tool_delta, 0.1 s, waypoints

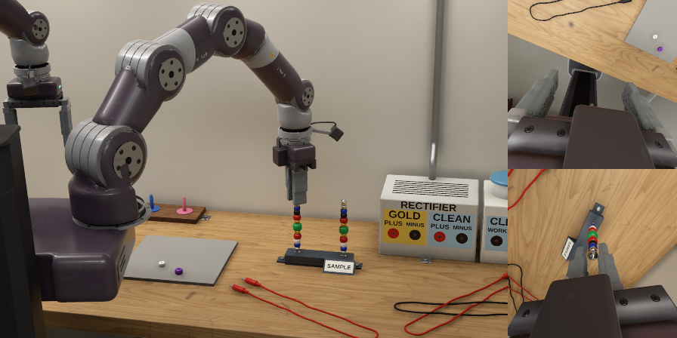R 69 669 1654, 1 100 0, -38 0 93, 20. L -436 507 1586, 0 100 0, 100 0 -1, 94. Base. Camera 823, -1 34 94, 100 3 0

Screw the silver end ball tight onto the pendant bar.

R500500500500500498500 L500500500500500500500 B500500500
